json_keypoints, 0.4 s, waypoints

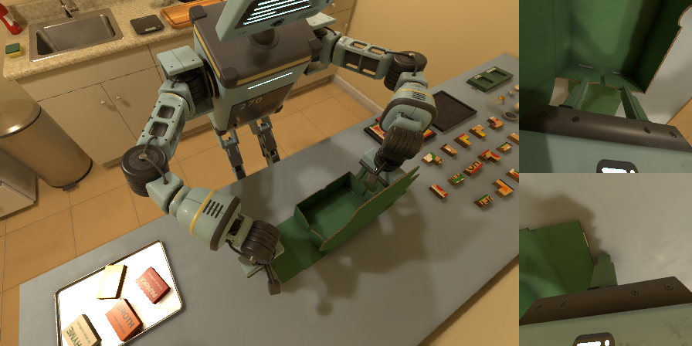R 598 -291 874, 0 0 -100, 5 -100 0, 0. L 570 118 941, -4 0 -100, -100 -6 4, 59. Base. Camera 747 -371 1584, -50 27 -82, 50 87 -2
{"right": {"points": [597.9, -291.5, 994.3, 597.2, -281.0, 874.3, 598.3, -301.0, 874.2]}, "left": {"points": [575.1, 118.5, 1061.2, 531.0, 116.1, 942.9, 609.6, 120.8, 939.7]}, "base": [0.0, 0.0, 0.000]}

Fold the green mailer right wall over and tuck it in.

{"right": {"points": [598.8, -286.1, 987.0, 598.1, -275.6, 867.1, 599.3, -295.8, 867.0]}, "left": {"points": [577.2, 118.8, 1048.1, 531.4, 116.8, 930.1, 611.4, 121.5, 926.3]}, "base": [0.1, 0.0, 0.000]}
